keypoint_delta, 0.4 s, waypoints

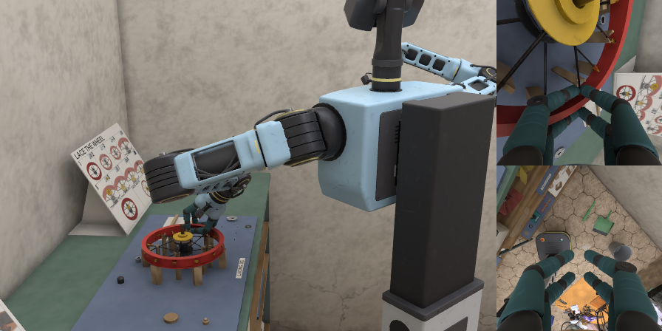R 402 350 1558, 0 100 0, 80 0 59, 13, tips 19 -14 131, 19 15 131, -19 15 131, -19 -14 131. L -165 598 1358, -55 77 32, -72 -63 28, 0, tips 19 8 130, 19 -7 129, -19 -6 129, -19 5 129. Base. Camera 683, -1 30 95, 100 2 0

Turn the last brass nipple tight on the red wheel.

R499500500497500497504500502t500501500i500500500m500499500 L443476508589552482607536486t500491496i500513494m500512494r500488494 B500500500
